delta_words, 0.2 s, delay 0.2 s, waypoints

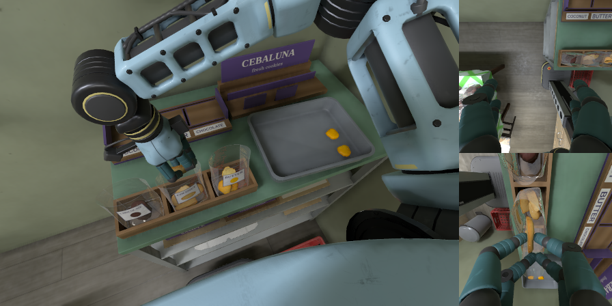R -95 389 225, 25 96 9, -35 0 94, 6, tips 19 -18 130, 19 4 129, -19 6 131, -19 -5 131. L -394 196 81, 0 100 0, 94 0 34, 112, tips 19 66 131, 19 -66 131, -19 -66 131, -19 66 131. Base. Head -20 57. Camera 1416, 0 84 54, 100 0 0

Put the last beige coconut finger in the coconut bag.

R right 0 ccw 1 open 14t500492500i500512500m500511500r500489500 L right 0 tipaway 0 B501500501
